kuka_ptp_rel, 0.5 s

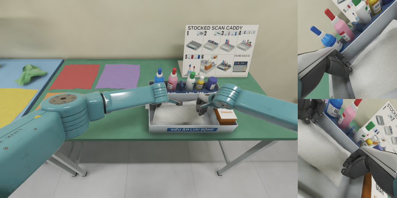R joints 63 49 -80 97 39 -59 59, 526 -248 35, -10 0 -100, 100 0 -10, 7, tips 16 37 123, 21 58 124, 4 60 125. L joints 71 -2 -92 60 31 -65 77, 571 -47 32, 0 0 -100, -100 1 0, 0, tips 17 -45 123, 20 -60 124, 2 -48 124. Torso joints 344. Base. Head 0 49. Camera 134 0 578, 66 0 -75, 0 -100 0

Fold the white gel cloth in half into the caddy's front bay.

R: PTP_REL {A1 0.46, A2 0.63, A3 -0.01, A4 2.45, A5 6.99, A6 -5.56, A7 -2.01}
R: GRIP(0.3)
R: SET_thumb({thumb_x -0.1, thumb_y 1.9, thumb_z 0.1})
R: SET_index({index_x 0.2, index_y -2.2, index_z 0.2})
R: SET_middle({middle_x 0.0, middle_y -1.7, middle_z -0.1})
